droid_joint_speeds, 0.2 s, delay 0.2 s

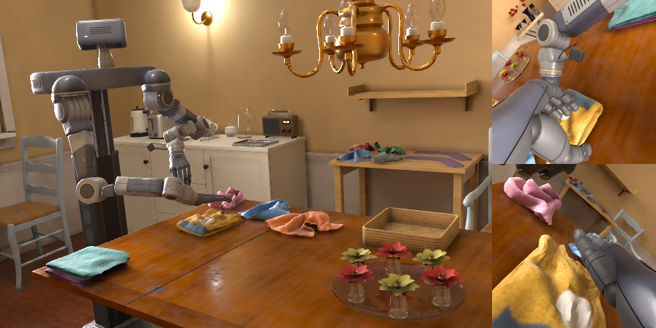R joints 3 19 -33 70 64 -61 -75, 429 92 799, 3 33 -94, 8 94 33, 30, tips 55 104 75, 26 144 97, 4 153 102, -18 145 98, -40 123 85. L joints 93 54 -147 137 3 -49 34, 276 84 904, 10 -9 -99, -76 63 -14, 51, tips 15 -14 124, 21 -79 126, 4 -80 125, -13 -80 121, -28 -82 109. Torso joints 628. Base. Camera 1687 -1253 1362, -61 77 -19, 79 61 -7

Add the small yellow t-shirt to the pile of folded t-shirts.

[0.32, -0.04, 0.11, 0.43, -0.20, -0.55, 0.16, 0.69, 0.000, 0.000, 0.000, 0.000, 0.000, 0.000, 0.000, 0.000, 0.000, 0.000, 0.000, 0.000, 0.000, 0.000, 0.000, 0.00, 0.00, 0.00, 0.00, 0.00, 0.00, 0.00, 0.48, 0.000, 0.000, 0.000, 0.000, 0.000, 0.000, 0.000, 0.000, 0.000, 0.000, 0.000, 0.000, 0.000, 0.000, 0.000, 0.000, 0.000, 0.000, 0.00]
